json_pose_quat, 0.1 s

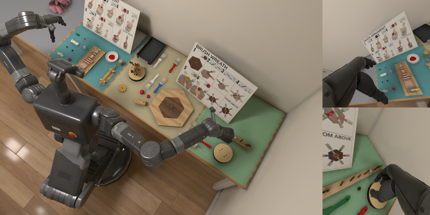R 233 -819 102, 0 0 -100, 31 -95 0, 13, tips 15 27 124, 15 66 125, 6 44 75, -10 40 66, -21 39 60. L 417 200 322, 0 0 -100, -100 0 0, 96, tips 15 12 123, 21 -106 124, 4 -106 125, -13 -107 122, -28 -104 102. Base. Camera -224 -632 1419, 35 13 -93, 34 -94 0
{"right": {"position": [0.233, -0.819, 0.102], "rotation": [0.002, 0.988, 0.155, 0.001], "gripper": 0.013, "thumb": [0.015, 0.027, 0.124], "index": [0.015, 0.066, 0.125], "middle": [0.006, 0.044, 0.075], "ring": [-0.010, 0.040, 0.066], "little": [-0.021, 0.039, 0.060]}, "left": {"position": [0.417, 0.200, 0.322], "rotation": [0.000, -0.707, 0.707, 0.001], "gripper": 0.096, "thumb": [0.015, 0.012, 0.123], "index": [0.021, -0.106, 0.124], "middle": [0.004, -0.106, 0.125], "ring": [-0.013, -0.107, 0.122], "little": [-0.028, -0.104, 0.102]}, "base": [0.000, 0.000, 0.000]}

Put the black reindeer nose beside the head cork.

{"right": {"position": [0.239, -0.815, 0.103], "ring": [-0.010, 0.040, 0.067]}, "left": {"position": [0.416, 0.200, 0.322]}}
